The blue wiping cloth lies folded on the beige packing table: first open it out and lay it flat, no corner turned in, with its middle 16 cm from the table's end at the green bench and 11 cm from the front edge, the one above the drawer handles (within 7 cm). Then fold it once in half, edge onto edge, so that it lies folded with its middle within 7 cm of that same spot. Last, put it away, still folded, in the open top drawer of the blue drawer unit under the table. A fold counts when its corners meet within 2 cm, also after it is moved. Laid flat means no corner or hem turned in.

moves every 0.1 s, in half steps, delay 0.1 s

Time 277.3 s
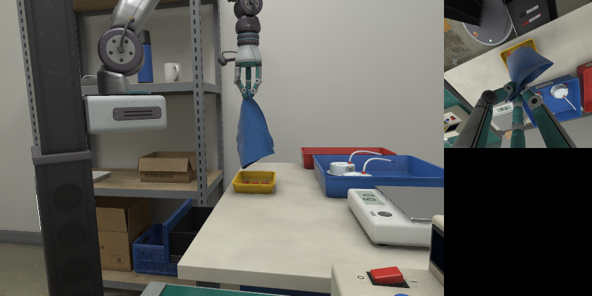C508 R519492460500600500589500545000t500491625i503502627m497502623e475401448

R471504606500460500500m533481460
R469506606500460500500
R467512604500462500500
R464516602502464498500
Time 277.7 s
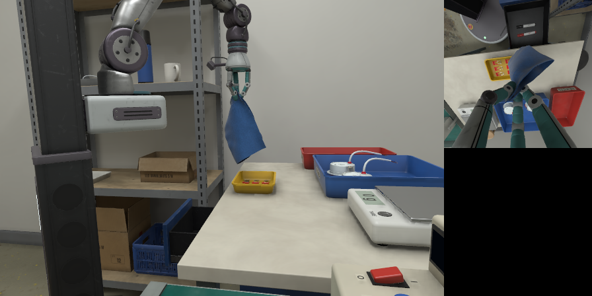C508 R513492483500600500573501568000t500491625i503502627m497502623e473403459

R460522600502466498500
R458526596502468500500
R456532594500470500500
R456534590500472500500
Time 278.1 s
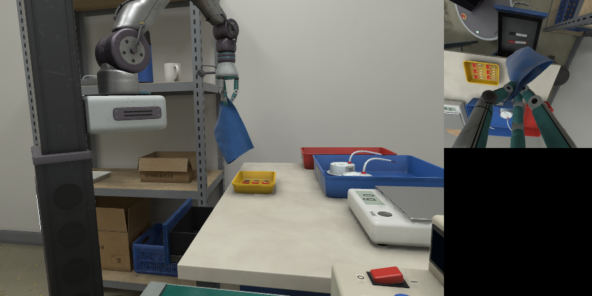C508 R505497504500600500554500584000t500491625i503502627m497502623e472407471

R460532576502476500500
R470524558502482500500
R484512530502490500500
R494504510
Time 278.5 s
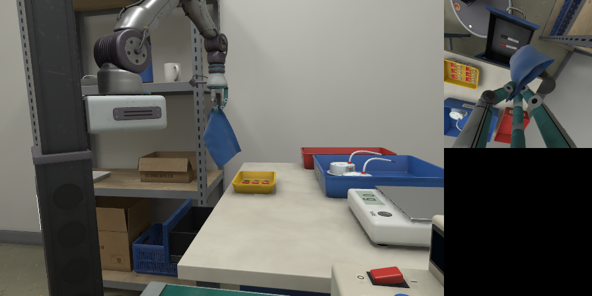C508 R497503520500600500539500592000t500491625i503502627m497502623e471413481

R500500498
hold
hold
hold
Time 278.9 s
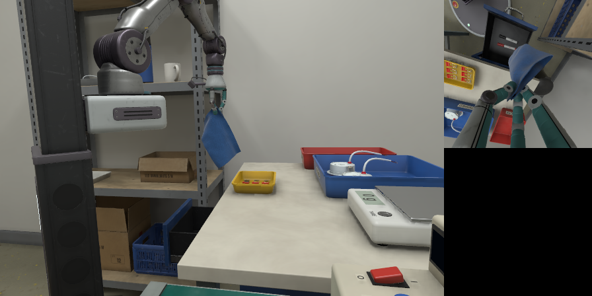C508 R497504521500600500538500593000t500491625i503502627m497502623e470414482

R500498496
hold
R500498496
R500498496
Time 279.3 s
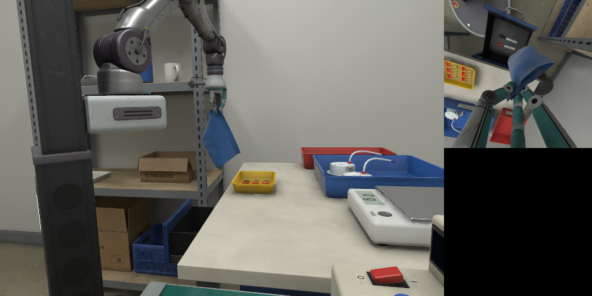C508 R497503521500600500538500593000t500491625i503502627m497502623e470414482

hold
hold
hold
hold
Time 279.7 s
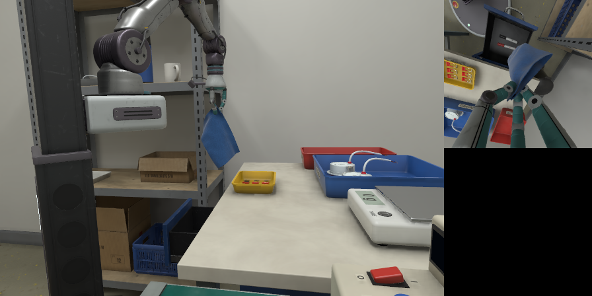C508 R497503521500600500538500592000t500491625i503502627m497502623e470414482

hold
hold
hold
hold
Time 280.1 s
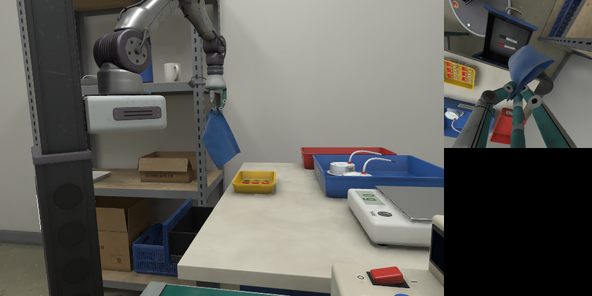C508 R497503521500600500538500592000t500491625i503502627m497502623e470414482

hold
hold
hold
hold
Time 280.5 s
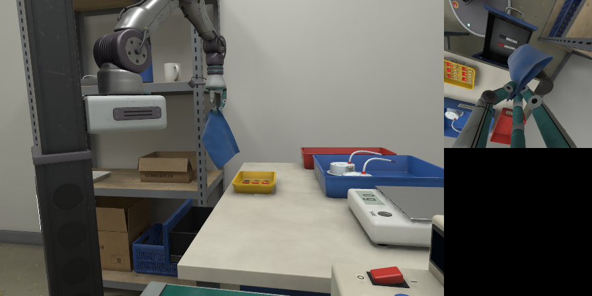C508 R497503521500600500538500592000t500491625i503502627m497502623e470414482

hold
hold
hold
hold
